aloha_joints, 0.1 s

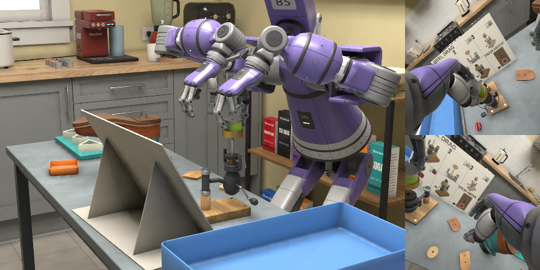R joints 142 27 -87 110 -108 102 -81, 523 -46 230, 0 0 -100, 94 -34 0, 46, tips 15 17 124, 24 77 125, 6 77 125, -10 40 66. L joints 127 42 -70 96 74 -81 33, 608 131 239, 0 0 -100, -94 33 0, 36, tips 15 -19 124, 24 -70 125, 6 -70 126, -10 -44 56. Torso joints 298. Base. Camera 1777 1040 575, -74 -63 -24, -65 76 0
[2.216, 0.736, -1.215, 1.673, 1.284, -1.407, 0.576, 0.37, 0.015, -0.019, 0.124, 0.024, -0.070, 0.125, 0.006, -0.070, 0.126, -0.010, -0.044, 0.056, 2.482, 0.469, -1.526, 1.926, -1.888, 1.780, -1.413, 0.48, 0.015, 0.017, 0.124, 0.024, 0.077, 0.125, 0.006, 0.077, 0.125, -0.010, 0.040, 0.066, 0.298, 0.000, 0.000, 0.000]

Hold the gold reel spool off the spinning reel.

[2.252, 0.718, -1.200, 1.639, 1.311, -1.441, 0.554, 0.22, 0.016, -0.036, 0.121, 0.023, -0.063, 0.123, 0.006, -0.062, 0.123, -0.010, -0.044, 0.056, 2.480, 0.469, -1.527, 1.927, -1.890, 1.779, -1.412, 0.48, 0.015, 0.017, 0.124, 0.024, 0.077, 0.126, 0.006, 0.077, 0.125, -0.010, 0.040, 0.065, 0.300, 0.000, 0.000, 0.000]
